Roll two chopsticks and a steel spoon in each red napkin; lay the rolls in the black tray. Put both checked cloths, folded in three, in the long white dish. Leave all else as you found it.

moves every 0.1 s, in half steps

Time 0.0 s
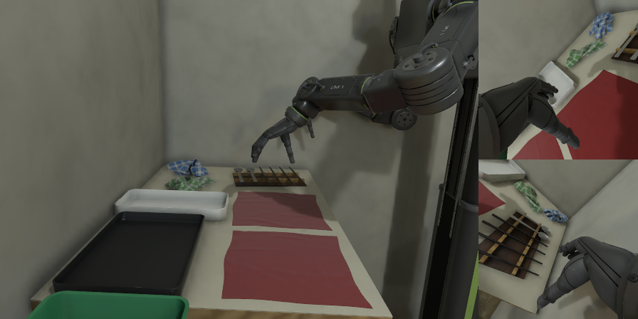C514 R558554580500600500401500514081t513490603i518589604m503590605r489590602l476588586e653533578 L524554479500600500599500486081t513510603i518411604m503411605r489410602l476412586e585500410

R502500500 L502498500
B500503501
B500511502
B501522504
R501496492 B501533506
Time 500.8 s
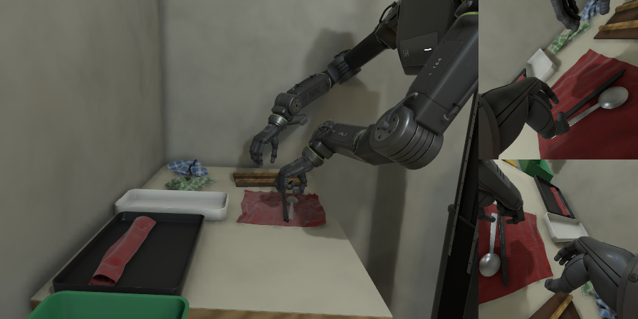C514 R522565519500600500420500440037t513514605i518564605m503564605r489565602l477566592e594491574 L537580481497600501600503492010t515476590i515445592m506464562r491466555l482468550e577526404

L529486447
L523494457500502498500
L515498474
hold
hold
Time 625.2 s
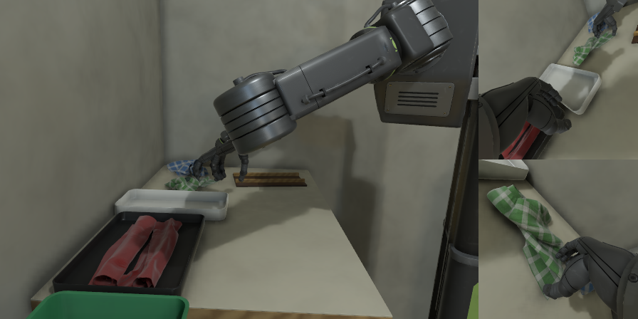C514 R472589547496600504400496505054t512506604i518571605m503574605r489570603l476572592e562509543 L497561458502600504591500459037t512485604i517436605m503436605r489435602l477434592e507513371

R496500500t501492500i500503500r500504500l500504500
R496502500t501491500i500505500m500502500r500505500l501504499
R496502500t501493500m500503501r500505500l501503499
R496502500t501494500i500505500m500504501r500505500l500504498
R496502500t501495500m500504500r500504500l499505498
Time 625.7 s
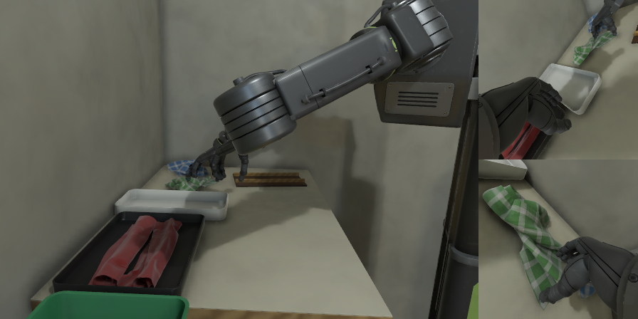C514 R470590547496600504400496506068t513496604i518576605m503576606r489577603l477577591e560510541 L496561458502600504591500459037t512485604i517436605m503436605r489435602l477434592e507513371

R496500500t501496500i500505500m500505500r500505499l499505498
R496500500t501496500i500504500m500505500r500505499l500506498
R496500500i500505500m500505500r500505500l500506497
R496502500i500503500l500504498
hold
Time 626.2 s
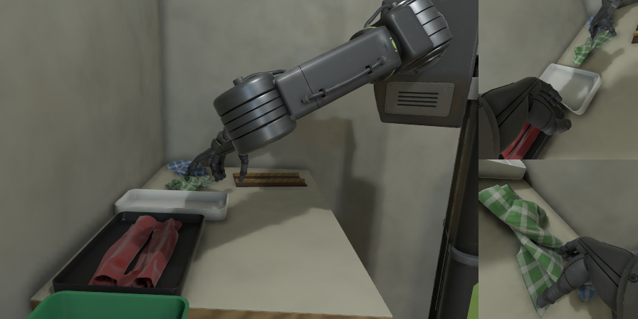C514 R468590547496600504400496506081t513489603i518584605m503583605r489584602l477584588e559512538 L496561458502600504591500459037t512485604i517436605m503436605r489435602l477434592e507513371

Rt500502501
Rt500504501
Rt500507502i500497501m500498500r500496500l500499501
Rt500516504i500491501m500495500r500493500l500495503
Rt500524504i499487501m500493500
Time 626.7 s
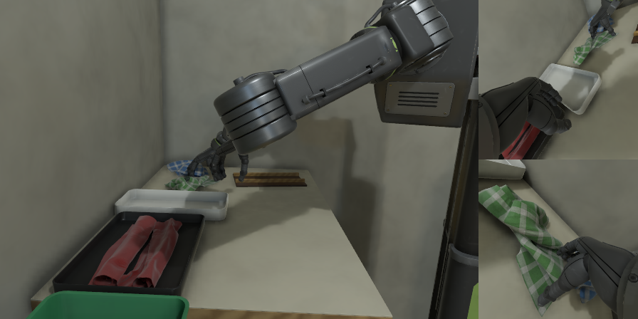C514 R468590547496600504400496506077t512492604i518581606m503582605r489581602l477583589e559512538 L497561458502600504591500459037t512485604i517436605m503436605r489435602l477434592e507513371

Rt501523504m500494500l500495502
Rt501515502m500496500r500496500l500496502
Rt502492498i501512499m500506500r500506500l500505498
Rt502487497i501513499
Rt502485496
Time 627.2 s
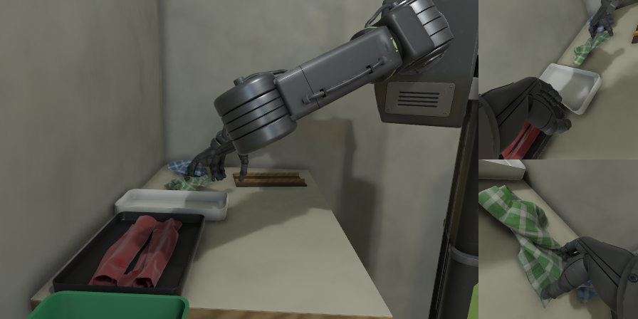C514 R468589547497600504400496506072t511497605i518582606m503582605r489582603l476583589e558512537 L496561458502600504591500459037t512485604i517436605m503436605r489435602l477434592e507513371

Rt502489497i500503499
Rt502493498
Rt502497499
Rt502500500
Rt501502500
Rt501503501
R504496499t501504501
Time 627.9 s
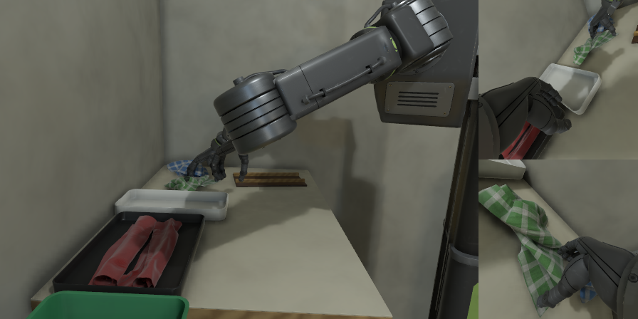C514 R468590547496600504400496506081t513490603i518584605m503583605r489583602l477584588e559512538 L497561458502600504591500459037t512485604i517436605m503436605r489435602l477434592e507513371

Rt501504502
R504494499t501505502
R504490500t500505501
R506484501t499507501i500498500m500499500r500496500l500496502
R506480499t499513502i500494501m500497500r500494500l500495502
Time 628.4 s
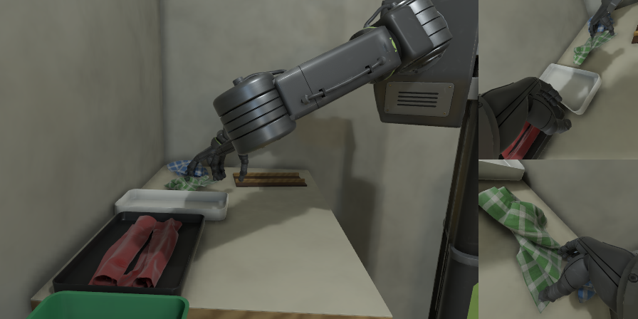C514 R468588548496600504400496506073t513497605i518582605m503583605r489582602l476582589e559511539 L496561458502600504591500459037t512485604i517436605m503436605r489435602l477434592e507513371

R506476497t500520501i500489501m500494500l500495502
R508474499t500522500i500488501m500493500r500496500
R510476499500502500500t500496499i500500499m500497500
R514480500500506500500t500493499i500502499m500497500r500496500l500497501
R516486500498508498500t500492499i500502499m500498500r500496500l500496501
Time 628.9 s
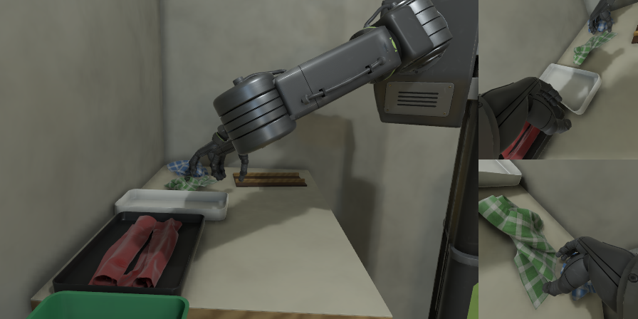C514 R470584548496600504400496507057t513507605i518575605m503576605r489575602l476577591e561507543 L496561458502600504591500459037t512485604i517436605m503436605r489435602l477434592e507513371

R518492500498510498500t500498499r500497500l500497501
R516494500500510498500t500501500i500496500m500496500r500497500l500497501
R516496498500510498500t500503500i500497500m500498500r500495500l500496500
R516496498500508498500t500501500i500498500r500499500l500498500
R516496498500510498500m500499500r500497500l500497500
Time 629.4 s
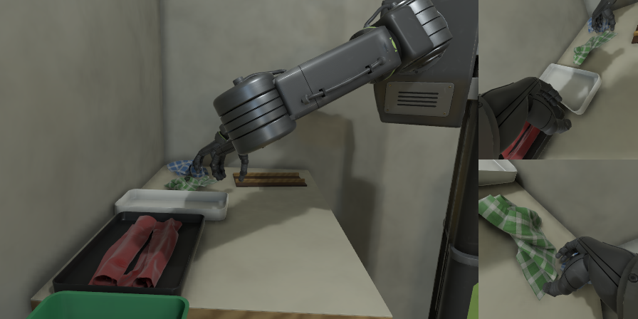C514 R472583548498600504401497514052t513508605i518572605m503573605r489570602l477571592e562504546 L496561458502600504591500459037t512485604i517436605m503436605r489435602l477434592e507513371

R514496500500510500500t500505500i500496500m500498500r500496500l500497500
R514496500500510500500t500501500i500498500r500498500l500498500
R514498500500508500500t500504500i500495500m500495500r500495500l500496500
R514498498498508498500t499504500i500495500m500495500
R516498500500510498500i500495500m500495500r500495500l500495500
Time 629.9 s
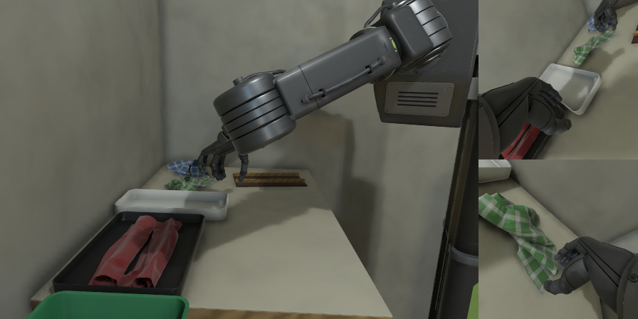C514 R475583548499600504402498521042t513512605i518566605m503568605r489565602l476567592e564503548 L496561458502600504591500459037t512485604i517436605m503436605r489435602l477434592e507513371

R516500500500510500500t500504500i500495500m500495500r500496500
R514502500500510500500t500504500i500495500m500495500r500495500l500495500
R514508500500508500500t500504500i500495500m500495500e500500500
R512510499500508500500t500504500i500496500m500495500
R512510499500508500500t500505499m500499499r500496500l501496500
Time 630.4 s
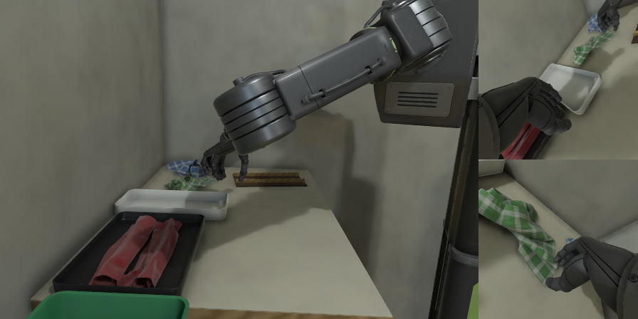C514 R477584548499600504404498528029t513518605i518559605m503560605r489559602l476561592e565503550 L496561458502600504591500459037t512485604i517436605m503436605r489435602l477434592e507513371

R510510499t501511498i500494499m500497499r500495500l501495500
R510508499500504500500t500502500i500499500m500499500r500499500l500498500
Rt500506499i500497499m500497500r500502500l500502500
R504502499500502500500t499496501i500503501m500499501
hold
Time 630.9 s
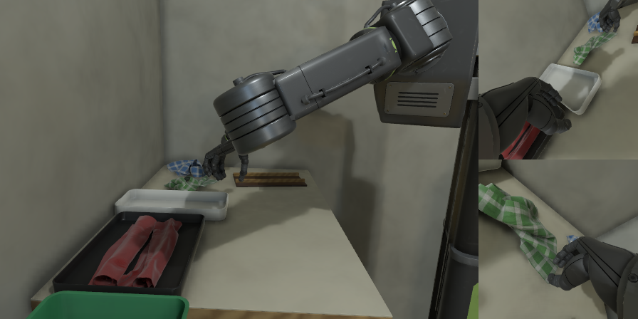C514 R478586548500600504405499530022t513523604i518557605m503558605r489558603l477560592e566504550 L496561458502600504591500459037t512485604i517436605m503436605r489435602l477434592e507513371

hold
Ri500501500
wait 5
R504500499
R504502499
R504506499
R502508498
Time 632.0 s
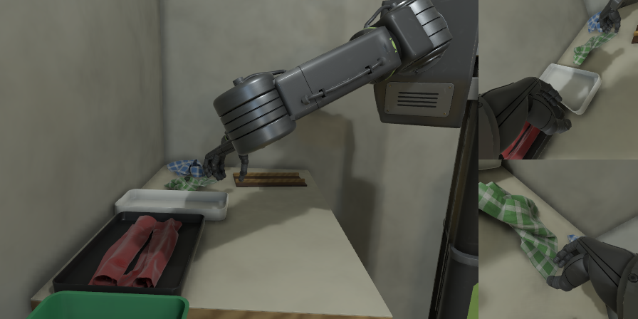C514 R478587548500600504405499530025t512520605i518559606m503558606r489559603l477560592e565505549 L496561458502600504591500459037t512485604i517436605m503436605r489435602l477434592e507513371

R502508498
R502508498
R500508500
R498506500
R498504500
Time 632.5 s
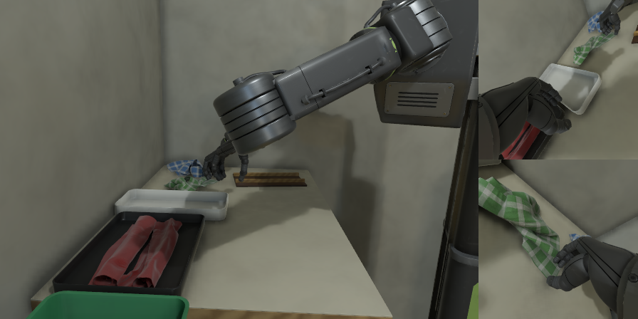C514 R478589548500600503405499530025t512520605i518559606m503558606r489559603l477560592e565506548 L496561458502600504591500459037t512485604i517436605m503436605r489435602l477434592e507513371

R498502500
hold
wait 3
R502500498
R502504498
R502506498
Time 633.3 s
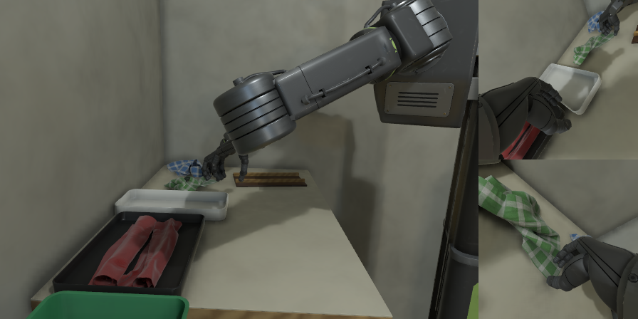C514 R477590548500600504405499530025t512520605i518559605m503558606r489559603l477560592e564507547 L496561458502600504591500459037t512485604i517436605m503436605r489435602l477434592e507513371

R502506500
R504508500m500501500
R504506500500502498500
Rt501500500
Rm500501500
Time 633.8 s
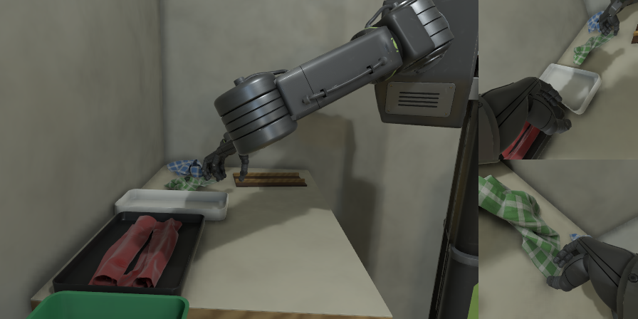C514 R477590548500600504405499531025t512520605i517558605m503558605r489559603l477560592e564507547 L497561458502600504591500459037t512485604i517436605m503436605r489435602l477434592e507513371

Rt501499500
R504506499
Rm500501500
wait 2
Rt501504500i500499500m500499500r500496500l500496500
R502506500t501512497i500495499m500497499r500494500l500494500
R500504502t502519495i500490498m500495499
R498504502t502519493i500489497m500494498
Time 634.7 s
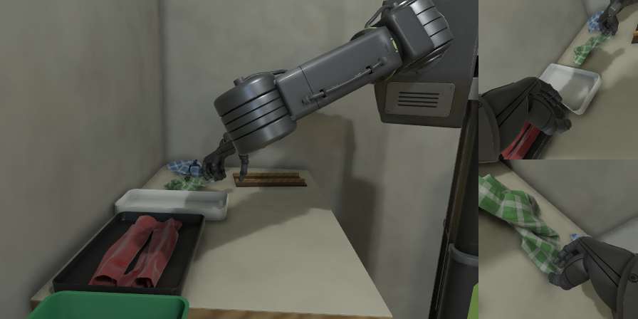C514 R477590548500600504405499531013t513530602i517554604m503556604r489554603l477555592e563507546 L496561458502600504591500459037t512485604i517436605m503436605r489435602l477434592e507513371

R500504502t501513496i500492498r500498500l500498500
R500504502i500495499m500496500r500497500l500497500
R500504500
R498504500t500507498i500494499m500497500r500497500l500497500
R498506502t500508497i500493498m500497499r500497500l500497500
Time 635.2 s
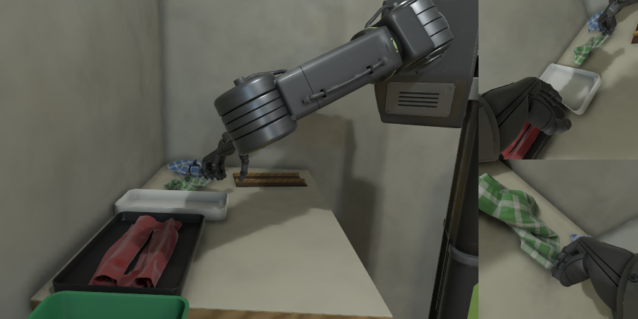C514 R476590548500600504405499531000t514538601i518548604m503550604r489550603l477552592e563508545 L497561458502600504591500459037t512485604i517436605m503436605r489435602l477434592e507513371

R498506502r500497500l500497500
R498506502t501509496i499493498m500498500
R498506502l500498500
R498506502m500498500r500499500
Rt501510496i500493498r500498500
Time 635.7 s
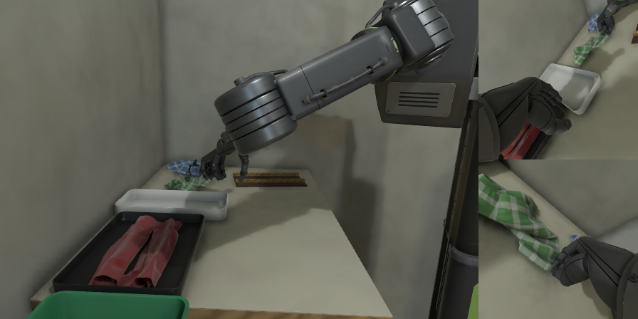C514 R475590549500600504405499531000t514537601i517548604m503547603r489547603l477548592e562508544 L497561458502600504591500459037t512485604i517436605m503436605r489435602l477434592e507513371

Ri500492498l500499500
Rt501511496m500498500l500499500
hold
R504506499t501512495i499492497r500499500l500499500
Ri499491497m500498500r500498500l500498500
Rt501512495
Rm500498499
Rt501513495m500498499
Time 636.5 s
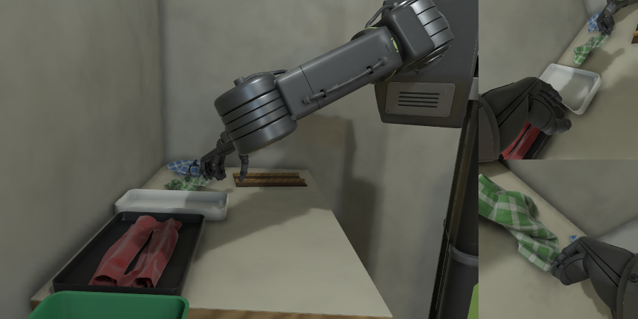C514 R474590549500600504405499531000t514538602i517547605m503546604r489543603l476545592e562508544 L497561458502600504591500459037t512485604i517436605m503436605r489435602l477434592e507513371

Rt501513494i500490496l500499500
Rm501497499
Rt501513494r500499500
hold
R504500499 L502500500500502500500
R504492499 Le496490501
R504482499500498502500 L502500498500504502500
R506468499 L504498499500506502500e492480497
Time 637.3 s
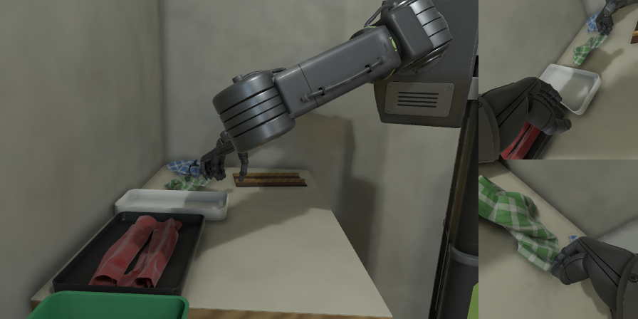C514 R474589549500600504405499531000t514538602i518547605m504546604r489542603l476544592e562507545 L496561458502600504591500458037t512485604i517436605m503436605r489435602l477434592e506512371

R509456495 L506498497502508502500
R511446493501500504500 L506498497502510502500
R511438491501500504500 L506500497502512502500
R513432492501498506500 L504500497502514502500
R516426488501496508500 L504500497502514502500
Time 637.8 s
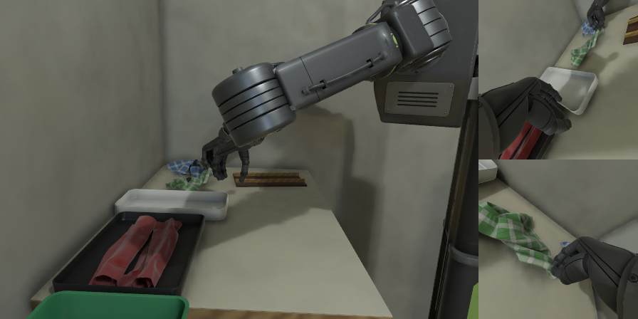C514 R476578548497600504405496530000t514538602i518547605m504546604r489542603l476544592e566501551 L497561458501600504587502451037t512485604i517436605m503436605r489435602l477434592e506509369

R516422484501494510500e532458536 L506500497501516504500
R519420480501494512500e532458534 L509500495501516504500
R521420478501492512500e534462532 L507500495503516504500
R523420477500492514500e535466530 L507500495504516502500
R523422475500492514500 L507500495504516502500
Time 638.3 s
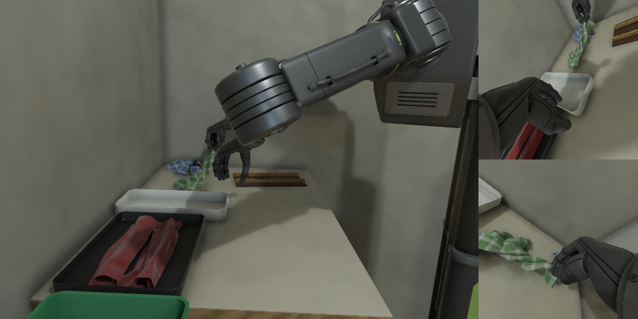C514 R479561544488599505404487526000t514538602i518547605m504546604r489542603l476544592e574492559 L498561457499600506581505441037t512485604i517436605m503436605r489435602l477434592e508508365

R525424473500492514500 L507500495502516502500
R525424473500492514500 L507500495501516504500
R525424473500492514500 L507500495501516504500
R527424473502492514500 L507500495501516504500
R528424471503492512500e528472516 L506500497502516502500
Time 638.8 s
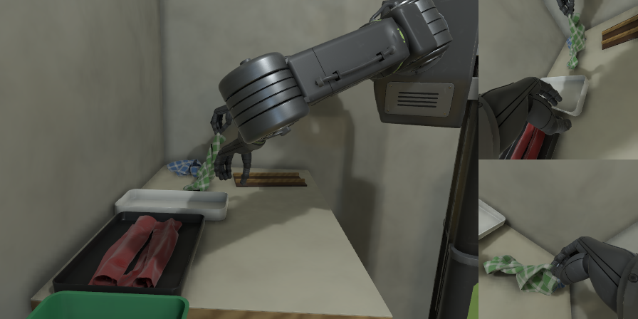C514 R484545538477597505405476520000t514538602i518547605m504546604r489542603l476544592e582487565 L499562456497600508573508432037t512485604i517436605m503436605r489435602l477434592e509507362

R530426471501492512500e527470513 L507500495504516502500
R530426471501492512500 L505500495504516502500
R530426469501494512500 L507502495503518504500
R532428468501494510500 L507502495501518504500
R534428470501494510500 L507500495501516504500
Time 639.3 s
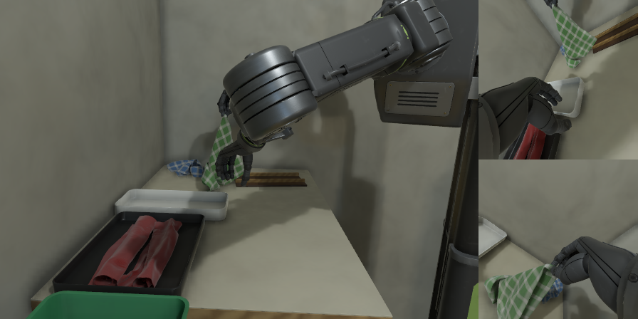C514 R489529532468595505407468515000t514538602i518547605m504546604r489542603l476544592e588481568 L500562455496599510564511423037t512485604i517436605m503436605r489435602l477434592e511505359

R536430468501494510500 L506500497502516502500
R536430468501494510500 L506500497504516502500
R536432466501494510500e523476507 L506500497504516502500
R538432466501494510500e524472505 L505500495503516504500
R539432464501494510500 L507500495501516504500
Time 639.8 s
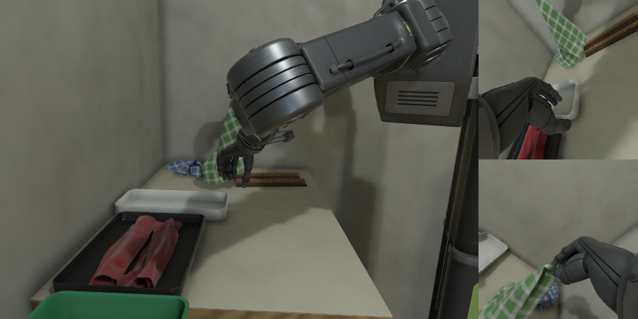C514 R496515526461592504409461511000t514538602i518547605m504546604r489542603l476544592e594477569 L501562455495599512555513417037t512485604i517436605m503436605r489435602l477434592e512503356

R541434465501494510500 L507500495501516504500
R541436465501494510500 L506498497502516502500
R540440467501494510500 L504500497502514502500
R536448468501494508500 L504500497502514502500
R532452472501496506500 L504500497502512502500
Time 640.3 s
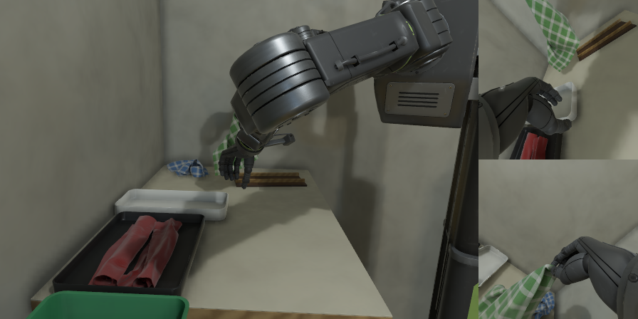C514 R504501518454589503412454506000t514538602i518547605m504546604r489542603l476544592e599473570 L501562454494599514544516411037t512485604i517436605m503436605r489435602l477434592e513502354

R527460475501496506500 L504500497502510502500
R525466479 L504500497502508502500
R520474482500498504500 L504500497502508502500
R518480488
R511486491
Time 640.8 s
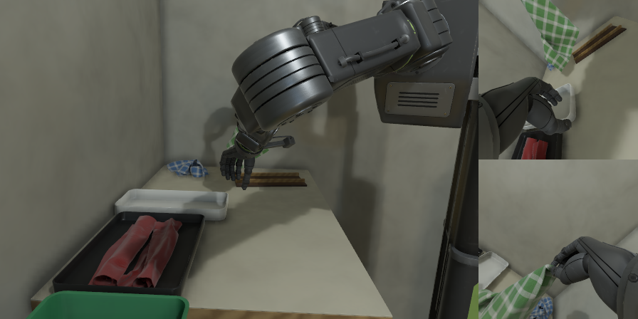C514 R509494514451587502413451505000t514538602i518547605m504546604r489542603l476544592e600470570 L502562453494599516537517409037t512485604i517436605m503436605r489435602l477434592e513501353

hold
hold
hold
hold
hold
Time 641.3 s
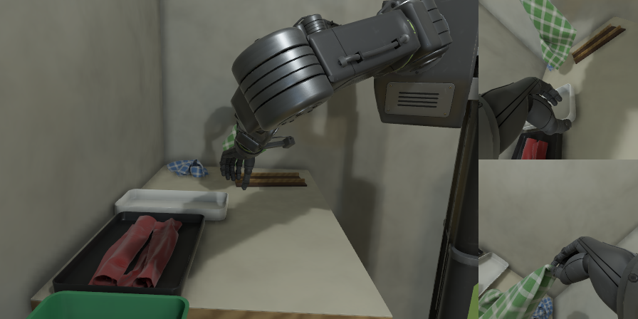C514 R509493513451587502413451505000t514538602i518547605m504546604r489542603l476544592e600470570 L502563454494599516537517409037t512485604i517436605m503436605r489435602l477434592e513501353

hold
hold
hold
hold
hold
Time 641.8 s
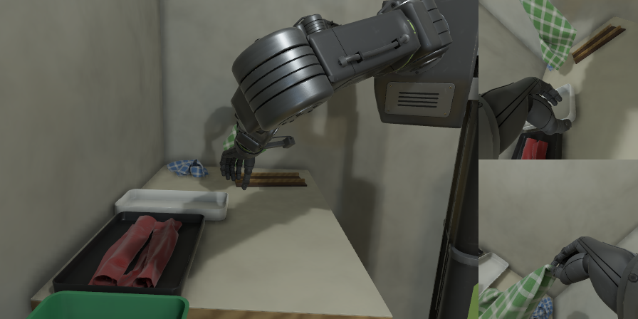C514 R509493513451587502413451505000t514538602i518547605m504546604r489542603l476544592e600470570 L502562454494599516537517409037t512485604i517436605m503436605r489435602l477434592e513501353

hold
hold
hold
hold
hold
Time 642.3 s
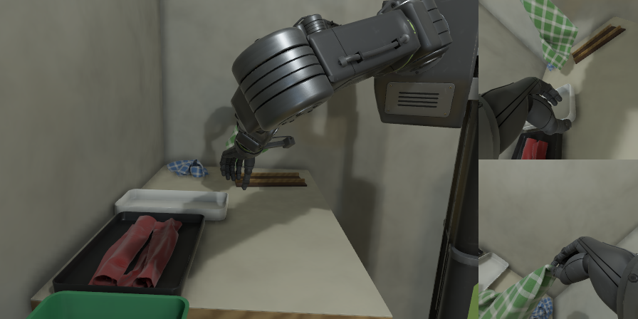C514 R509493513451587502413451505000t514538602i518547605m504546604r489542603l476544592e600470570 L502562454494599516537517409037t512485604i517436605m503436605r489435602l477434592e513501353

hold
hold
hold
hold
hold
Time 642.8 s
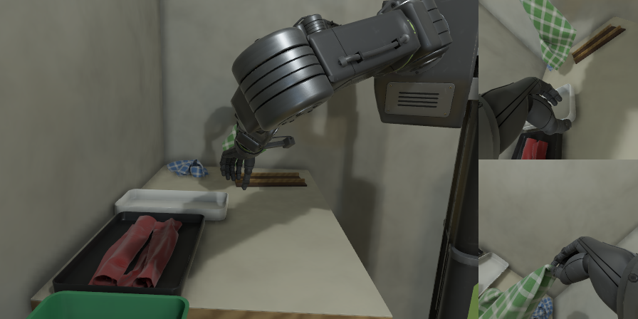C514 R509493513451587502413451505000t514538602i518547605m504546604r489542603l476544592e600470570 L502562454494599516537517409037t512485604i517436605m503436605r489435602l477434592e513501353

hold
hold
hold
hold
hold
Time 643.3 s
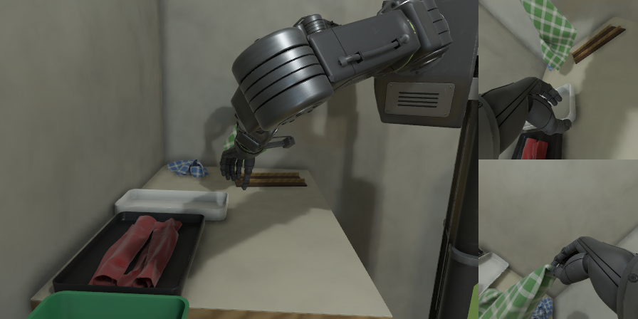C514 R509493513451587502413451505000t514538602i518547605m504546604r489542603l476544592e600470570 L502562454494599516537517409037t512485604i517436605m503436605r489435602l477434592e513501353

hold
hold
hold
hold
R502498496500496502500e504494500 L500498496500502500500
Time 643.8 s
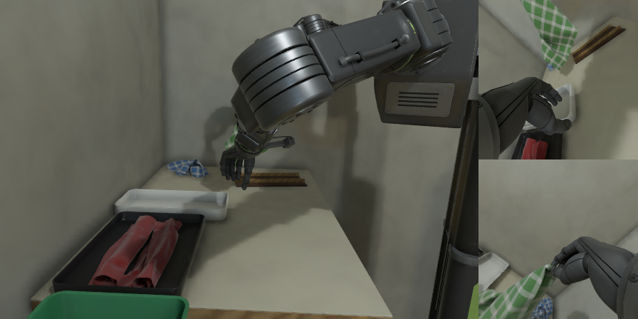C514 R509493513451587502413451505000t514538602i518547605m504546604r489542603l476544592e600470570 L502562454494599516537517409037t512485604i517436605m503436605r489435602l477434592e513501353

R503498490500494500500 L501498492
R504498484500490500500 L500496486500504500500
R503498476500488498500 L498496482500504502500
R504498470500484498500 L497496477500506500500
R502496464500480496500 L495496473500508500500
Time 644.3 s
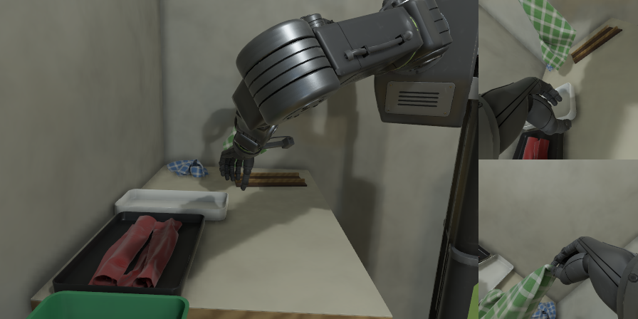C514 R510493510451587499413451498000t514538602i518547605m504546604r489542603l476544592e600468570 L501562451494599516535517408037t512485604i517436605m503436605r489435602l477434592e515499351

R503496458500476496500 L494496467500508500500
R504496452500474496500 L492494465500508500500
R506498448500474496500 L492494463500510500500
R507498446502474496500 L492494463500510500500
R509498447503472494500 L492494463500510500500
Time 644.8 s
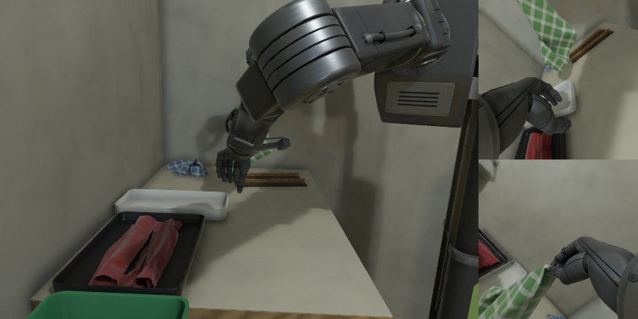C514 R510493500455589491413454482000t514538602i518547605m504546604r489542603l476544592e596467569 L500561443495599517528517406037t512485604i517436605m503436605r489435602l477434592e518494346

R509498445503472494500 L492494463500510500500
R509498445501472494500e475480487 L492494463500510500500
R509498443501474494500 L492494463500508500500
R509498443503474494500 L494494463500508502500
R511498443503474494500 L494494463500510502500
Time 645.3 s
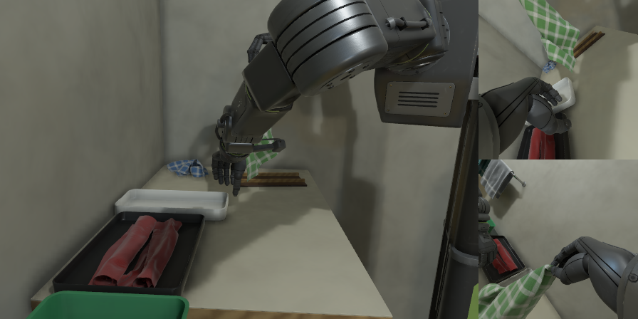C514 R512493487462591485416459464000t513538602i518547605m504546604r489542603l476544592e590463566 L498560435496598517522517404037t512485604i517436605m503436605r489435602l477434592e523490341

R511498441503472494500 L494494463500510500500
R511498441503472494500 L494494463500510500500
R512500439503472494500 L494492463500510500500
R514504439503474494500 L494494463500510500500
R516508435503474494500 L492494465500510500500
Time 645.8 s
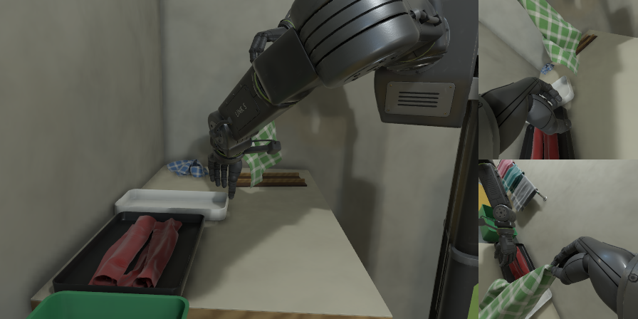C514 R514493474469593480424463447000t513538602i518547605m504546604r489542603l476544592e582460561 L496559427497598517515517403037t512485604i517436605m503436605r489435602l477434592e528487337

R516512435505474493500 L492494465500510500500
R516516435505474493500e454486466 L492494465500510500500
R518520436507474493500t502513494e454486464 L494494463500510500500
R519522440507476495500e456490464 L494494465500510500500
R519520444505478495500e460494467 L496494469500508500500
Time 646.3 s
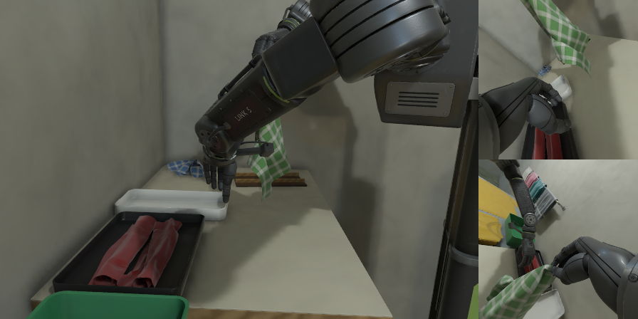C514 R517497460478595479433470432000t513538602i519547605m504546604r489542603l476544592e573457554 L494558419499598518508518402037t512485604i517436605m503436605r489435602l477434592e532486335

R516516452504482497500 L495494473500506500500
R515514460504486497500 L497494477500506500500
R512510469502488498500 L498496484
R509508479502492498500 L499496488500504502500
R508504487 L501498492
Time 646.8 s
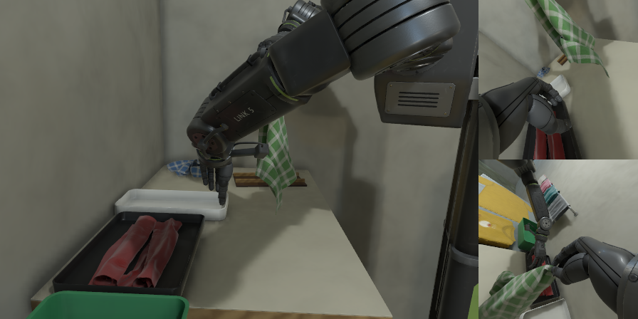C514 R519500452483596480440474424000t513538602i519547605m504546604r489542603l476544592e567456549 L493557415499598518504518402037t512485604i517436605m503436605r489435602l477434592e534485333

hold
hold
hold
hold
hold
